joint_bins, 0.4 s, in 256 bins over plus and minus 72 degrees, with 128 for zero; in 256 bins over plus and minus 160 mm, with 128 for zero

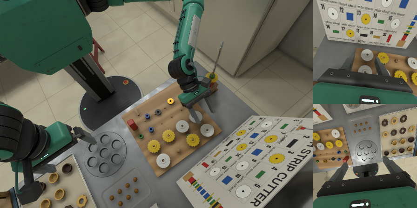R joints 106 27 -88 89 -76 99 -116, 604 -92 1046, 0 0 -100, 0 -100 0, 110. L joints 78 61 -91 109 38 -54 -115, 689 321 848, 74 -2 -68, -3 -100 0, 63. Torso joints 531. Camera 816 95 1457, -42 15 -90, 57 81 -13

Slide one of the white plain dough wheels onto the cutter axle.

128 128 128 128 128 128 128 255 124 122 127 121 123 131 131 146 128
